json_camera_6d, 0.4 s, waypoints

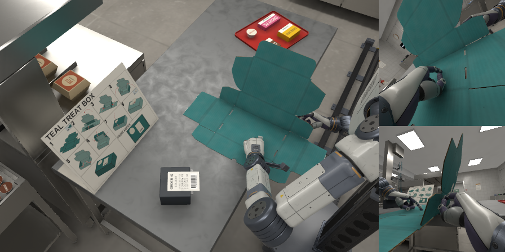R 461 10 1422, -87 48 11, -49 -83 -28, 0, tips 33 78 94, 25 104 123, 5 40 64, -10 37 59, -22 37 54. L 271 109 1373, 5 31 95, -12 95 -30, 0, tips 33 -78 94, 28 -110 121, 6 -40 64, -10 -37 59, -22 -37 55. Base. Camera 2010, 0 -58 -81
{"right": {"position": [0.461, 0.010, 1.422], "rotation": [0.039, 0.295, -0.955, -0.489, -0.828, -0.276], "gripper": 0.000, "thumb": [0.033, 0.078, 0.094], "index": [0.025, 0.104, 0.123], "middle": [0.005, 0.040, 0.064], "ring": [-0.010, 0.037, 0.059], "little": [-0.022, 0.037, 0.054]}, "left": {"position": [0.271, 0.109, 1.373], "rotation": [0.992, 0.096, -0.084, -0.117, 0.946, -0.302], "gripper": 0.000, "thumb": [0.033, -0.078, 0.094], "index": [0.028, -0.110, 0.121], "middle": [0.006, -0.040, 0.064], "ring": [-0.010, -0.037, 0.059], "little": [-0.022, -0.037, 0.055]}, "base": [0.000, 0.000, 0.000]}

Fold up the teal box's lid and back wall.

{"right": {"position": [0.440, 0.034, 1.401], "rotation": [0.062, 0.471, -0.880, -0.621, -0.672, -0.403], "gripper": 0.000, "thumb": [0.033, 0.078, 0.095], "index": [0.033, 0.116, 0.118], "middle": [0.005, 0.040, 0.065], "ring": [-0.010, 0.037, 0.059], "little": [-0.022, 0.037, 0.054]}, "left": {"position": [0.270, 0.121, 1.380], "rotation": [0.992, 0.096, -0.075, -0.117, 0.929, -0.351], "gripper": 0.001, "thumb": [0.032, -0.078, 0.094], "index": [0.026, -0.085, 0.127], "middle": [0.006, -0.040, 0.064], "ring": [-0.010, -0.037, 0.059], "little": [-0.022, -0.038, 0.055]}, "base": [0.000, 0.000, 0.000]}
